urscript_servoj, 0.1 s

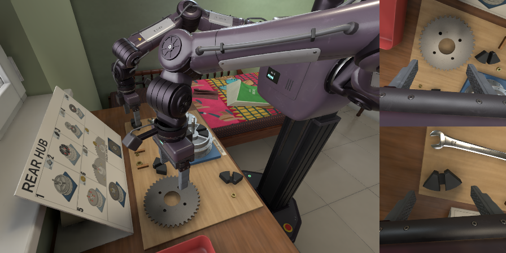R joints 106 25 -130 61 -67 29 109, 622 -264 71, 0 0 -100, -31 95 0, 96. L joints 125 21 -129 84 -69 34 -18, 557 156 170, 0 1 -100, 23 -97 -1, 85. Torso joints 666. Base. Camera 633 459 552, -28 -74 -61, -94 34 2
servoj([1.8585, 0.4325, -2.2651, 1.0612, -1.1775, 0.4977, 1.8979]) # right
rq_move(32) # right
servoj([2.1765, 0.3711, -2.2517, 1.4733, -1.1968, 0.5882, -0.3176]) # left
rq_move(59) # left
set_torso([0.666])
set_base([0.000, 0.000, 0.0000])

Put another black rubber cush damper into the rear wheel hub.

servoj([1.8502, 0.4319, -2.2638, 1.0590, -1.1723, 0.4933, 1.8992]) # right
